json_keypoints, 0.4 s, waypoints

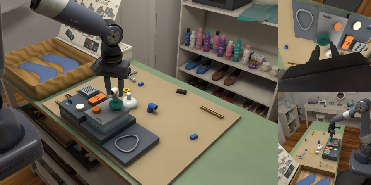R 432 -153 176, 0 -1 -100, -50 86 -1, 35. Base. Camera -69 -800 716, 58 60 -56, 71 -70 -2
{"arm": {"points": [431.8, -152.2, 295.7, 446.2, -176.5, 175.9, 418.6, -129.4, 175.5]}, "base": [0.0, 0.0, 0.000]}

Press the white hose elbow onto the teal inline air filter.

{"arm": {"points": [510.8, -54.8, 286.7, 521.7, -81.8, 166.8, 499.0, -28.2, 166.7]}}
